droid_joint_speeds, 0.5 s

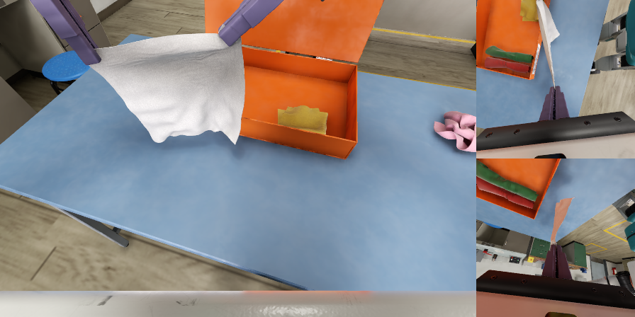R joints 124 30 -117 84 -17 58 116, 491 13 295, -6 76 -65, -100 -8 0, 2. L joints 109 46 -81 87 -70 106 -38, 475 230 272, 1 -16 -99, -100 -8 1, 2. Torso joints 303. Base. Head 0 55. Camera 143 0 461, 57 0 -82, 0 -100 0

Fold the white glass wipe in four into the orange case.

[-0.06, -0.05, 0.02, -0.08, 0.01, -0.01, -0.04, 1.00, 0.17, -0.05, -0.19, -0.10, -0.01, 0.05, -0.08, 1.00, 0.000, 0.000, 0.000, 0.000, 0.00, 0.00]
